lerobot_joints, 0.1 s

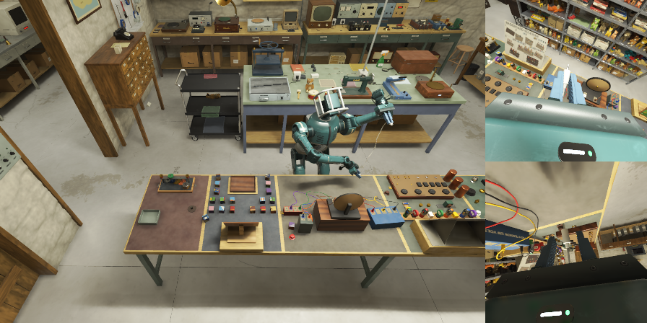R joints 96 5 -112 101 -131 32 -123, 423 180 939, 31 67 -68, -92 40 -2, 40. L joints 138 34 -70 83 -103 101 46, 465 187 1491, 88 0 -47, 0 -100 0, 11. Torso joints 392. Base. Camera 1552 -1057 2500, -69 16 -71, 25 97 -2
{"right_j1.pos": 95.5, "right_j2.pos": 5.2, "right_j3.pos": -111.5, "right_j4.pos": 100.9, "right_j5.pos": -130.7, "right_j6.pos": 32.3, "right_j7.pos": -123.4, "right_grip.pos": 36, "left_j1.pos": 138.1, "left_j2.pos": 33.7, "left_j3.pos": -69.8, "left_j4.pos": 82.8, "left_j5.pos": -103.0, "left_j6.pos": 101.0, "left_j7.pos": 46.1, "left_grip.pos": 10, "t1.pos": 392.5, "forward.pos": 0.0, "left.pos": 0.0, "turn_left.pos": 0.0}

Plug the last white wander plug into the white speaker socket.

{"right_j1.pos": 95.5, "right_j2.pos": 5.2, "right_j3.pos": -111.5, "right_j4.pos": 100.9, "right_j5.pos": -130.7, "right_j6.pos": 32.3, "right_j7.pos": -123.4, "right_grip.pos": 0, "left_j1.pos": 138.1, "left_j2.pos": 33.7, "left_j3.pos": -69.8, "left_j4.pos": 82.8, "left_j5.pos": -103.0, "left_j6.pos": 101.0, "left_j7.pos": 46.1, "left_grip.pos": 0, "t1.pos": 392.5, "forward.pos": 0.0, "left.pos": 0.0, "turn_left.pos": 0.0}
